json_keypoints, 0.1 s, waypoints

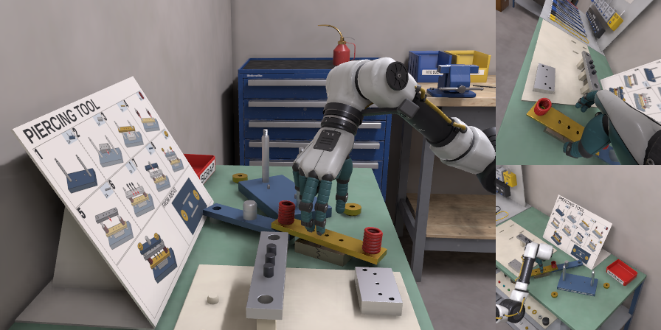R 589 -389 930, -1 -1 -100, 87 49 -1, 70, tips 15 4 124, 24 89 125, 6 88 125, -10 40 62, -21 39 55. Base. Camera 1011 234 1263, -39 -87 -31, -91 42 -2
{"arm": {"points": [590.4, -387.0, 1049.9, 550.2, -410.7, 930.5, 628.3, -366.4, 929.2], "thumb": [15.0, 3.7, 124.2], "index": [23.7, 88.7, 125.5], "middle": [5.8, 88.3, 125.5], "ring": [-9.7, 40.0, 62.1], "little": [-21.4, 38.9, 55.4]}, "base": [0.0, 0.0, 0.000]}

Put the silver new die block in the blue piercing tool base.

{"arm": {"points": [592.3, -371.5, 1069.9, 552.5, -390.4, 950.5, 629.4, -355.3, 949.2], "thumb": [15.3, 6.7, 124.1], "index": [23.7, 85.7, 125.6], "middle": [5.8, 87.6, 125.6], "ring": [-9.7, 40.1, 63.2], "little": [-21.4, 39.9, 58.4]}}
